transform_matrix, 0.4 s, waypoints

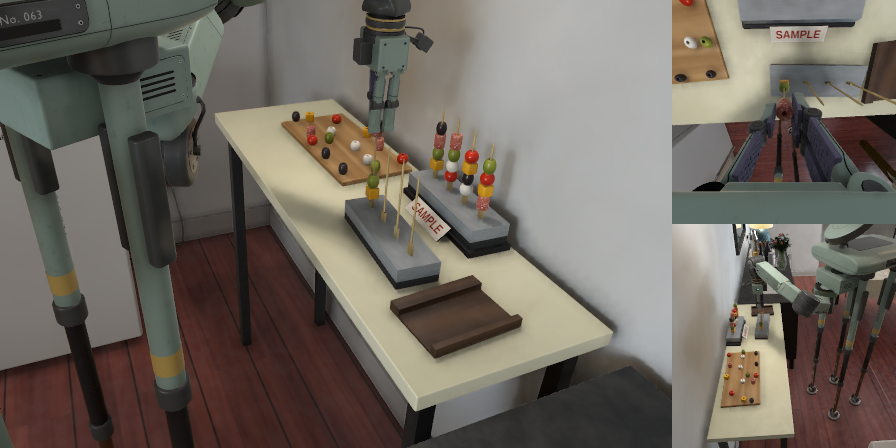R 560 -165 214, 0 0 -100, -51 -86 0, 20. Base. Camera -249 -710 598, 67 52 -53, 63 -78 4
matrix: 0.859 -0.511 -0.003 0.560 -0.511 -0.859 0.004 -0.165 -0.004 -0.002 -1.000 0.214; gripper: 0.020
base: 0.000 0.000 0.000

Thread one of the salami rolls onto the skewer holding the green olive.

matrix: 0.860 -0.511 -0.002 0.560 -0.511 -0.860 0.003 -0.165 -0.004 -0.002 -1.000 0.209; gripper: 0.027
